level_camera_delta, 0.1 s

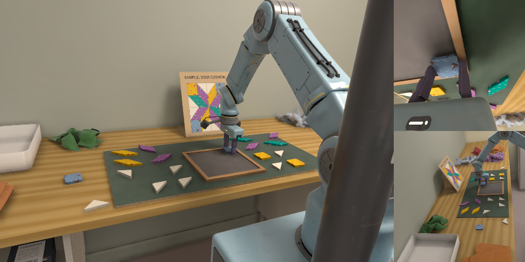R 128 373 957, 0 100 0, -38 0 92, 45. Base. Camera 405, 1 32 95, 100 -4 0

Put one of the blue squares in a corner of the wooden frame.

R500500500500500500504 B500500500
